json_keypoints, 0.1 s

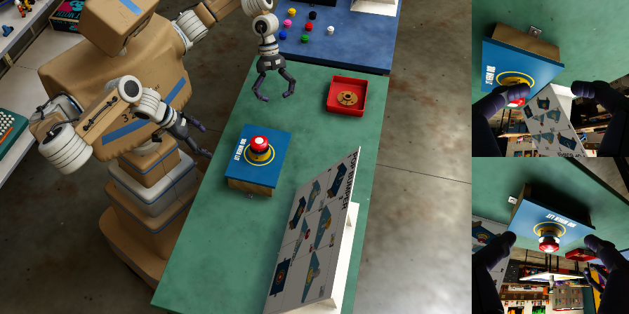R 361 -3 171, 34 47 -82, -81 59 0, 84, tips 0 -51 146, 0 50 146. L 401 283 144, 44 -30 -85, 56 83 0, 45, tips 0 31 130, 0 -30 131. Base. Camera 1039 -562 1215, -43 44 -79, 75 66 -4
{"right": {"points": [320.6, -58.7, 269.5, 403.5, -33.2, 171.5, 318.9, 28.1, 171.5], "thumb": [0.0, -50.8, 146.1], "index": [0.0, 50.2, 146.4]}, "left": {"points": [347.8, 318.9, 245.2, 418.9, 309.9, 143.7, 382.3, 256.4, 143.5], "thumb": [0.0, 31.0, 130.1], "index": [0.0, -30.4, 130.9]}, "base": [0.0, 0.0, 0.000]}

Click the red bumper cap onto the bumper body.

{"done": true}
